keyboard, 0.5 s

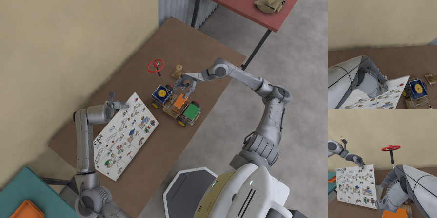R 97 932 468, -45 64 -62, -81 0 59, 24, tips 14 23 134, 17 79 136, 7 47 80, -11 43 71. L -187 953 405, 67 70 26, 72 -50 -49, 1, tips 16 -38 134, 22 -54 135, 7 -56 135, -12 -56 131. Base. Camera 1204, 1 93 38, 100 -1 0

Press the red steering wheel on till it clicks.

R> d29 s21 x1 L> a10 r21 w6 z24 thumb -3 13 0 index 1 -18 0 middle 0 -13 0 ring 0 -12 0
